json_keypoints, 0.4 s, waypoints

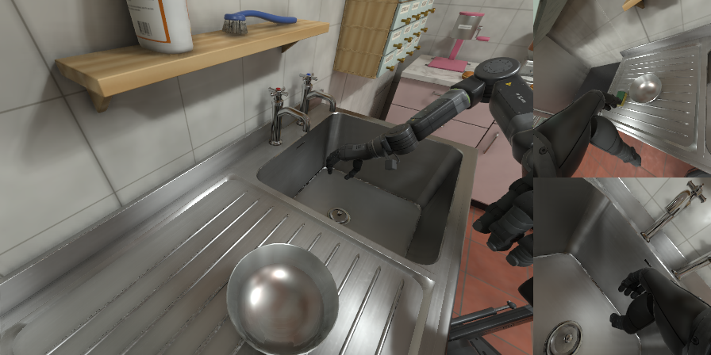R 361 -534 818, 16 -17 -97, 88 -42 22, 44, tips 15 17 124, 21 76 125, 4 77 125, -13 77 122, -27 79 109. L 436 -22 1184, 0 0 -100, -100 0 0, 96, tips 15 12 123, 21 -106 124, 4 -106 125, -13 -107 122, -28 -104 102. Camera 709 82 1347, -11 -76 -65, -99 13 2
{"right": {"points": [342.4, -513.3, 934.3, 332.7, -520.7, 810.6, 389.6, -547.6, 824.6], "thumb": [15.2, 17.0, 123.8], "index": [21.2, 76.3, 125.1], "middle": [3.8, 76.6, 125.2], "ring": [-12.5, 77.2, 122.0], "little": [-27.4, 79.0, 109.3]}, "left": {"points": [436.2, -21.8, 1304.5, 378.3, -21.8, 1184.4, 494.3, -21.6, 1184.5], "thumb": [15.0, 12.0, 123.1], "index": [21.1, -105.6, 124.2], "middle": [4.0, -106.2, 125.3], "ring": [-12.6, -106.9, 121.5], "little": [-28.2, -104.4, 102.2]}}

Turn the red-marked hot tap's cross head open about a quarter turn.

{"right": {"points": [377.4, -528.7, 1059.5, 394.1, -554.3, 939.2, 445.0, -579.5, 968.6], "thumb": [15.3, 17.1, 123.8], "index": [21.1, 77.0, 125.2], "middle": [3.9, 76.7, 125.2], "ring": [-12.5, 77.4, 122.0], "little": [-27.3, 78.5, 108.8]}, "left": {"points": [435.9, -21.9, 1304.6, 378.0, -21.9, 1184.6, 494.0, -21.7, 1184.7]}}
